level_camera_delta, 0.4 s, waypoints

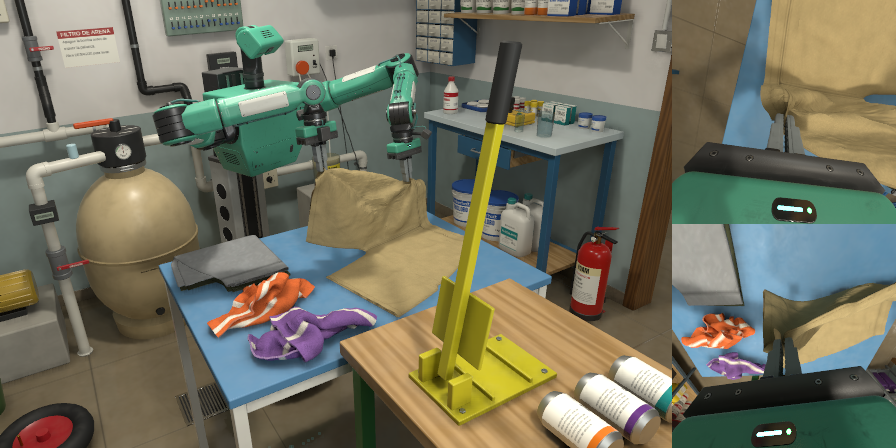R -64 470 1455, 9 99 -11, 79 0 62, 5. L 204 590 1665, 10 99 -11, -78 1 -62, 4. Base. Camera 1586, -2 41 91, 100 5 0

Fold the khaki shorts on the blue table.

R500500500500500500495 L500500499500500500496 B585486501
